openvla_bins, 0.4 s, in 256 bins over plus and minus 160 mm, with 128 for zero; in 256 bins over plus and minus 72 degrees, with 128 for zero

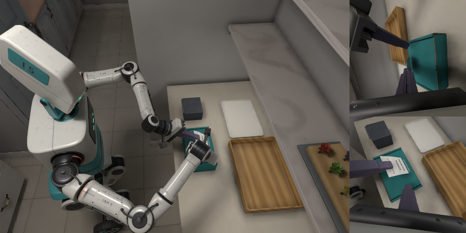R 142 186 1045, 19 24 95, 88 39 -28, 0. L 106 102 1079, 81 28 52, -58 53 62, 0. Base. Camera 1089, 1 -60 -80

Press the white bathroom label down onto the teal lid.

140 93 174 128 128 128 0 114 148 152 128 127 127 1 128 128 128
